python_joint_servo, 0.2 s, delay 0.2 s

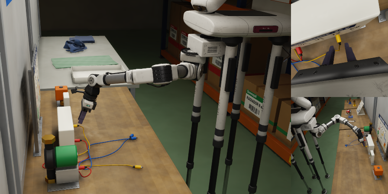R joints -51 102 105 100 -83 -59 -49, 837 19 83, 36 -2 -93, -7 -100 0, 32. Torso joints 658. Base. Camera 947 1643 848, -25 -90 -37, -97 25 4
arm.servo_j([-0.883, 1.786, 1.828, 1.744, -1.452, -1.025, -0.857])
arm.gripper.move(0.032)
torso.move(0.658)
base.move(0.000, 0.000, 0.000)

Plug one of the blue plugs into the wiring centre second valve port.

arm.servo_j([-1.006, 1.775, 1.791, 1.816, -1.561, -0.975, -0.452])
torso.move(0.656)
